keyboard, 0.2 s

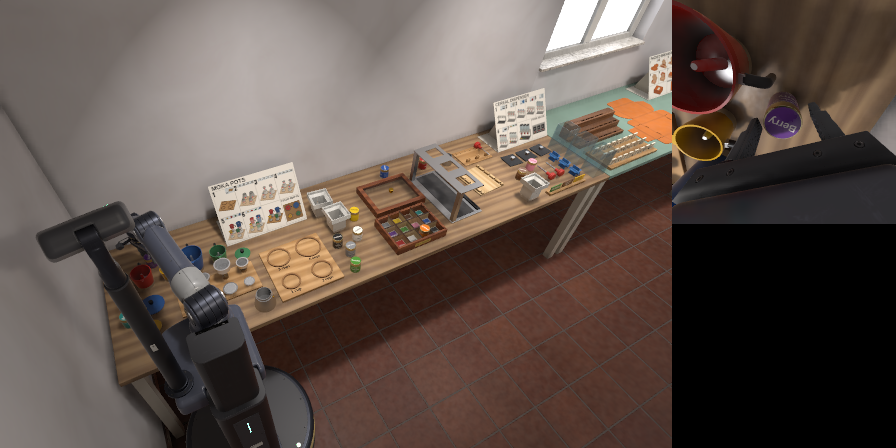R -823 1454 1194, 0 100 1, -84 -1 54, 69. Base. Camera 1510, 1 72 70, 100 -1 0

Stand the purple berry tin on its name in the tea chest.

> x40
